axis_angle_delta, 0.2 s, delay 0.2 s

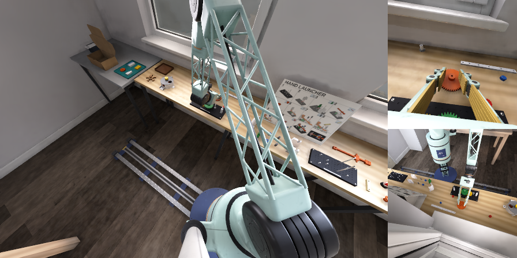R 889 65 43, 71 -43 -56, -51 -86 0, 44. Base. Camera 49 214 804, 54 3 -84, 5 -100 0

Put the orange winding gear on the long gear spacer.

position: 0.2 -0.1 -0.4; rotation: 0.53 0.04 0.85 0.2
base: 0.0 0.0 0.0
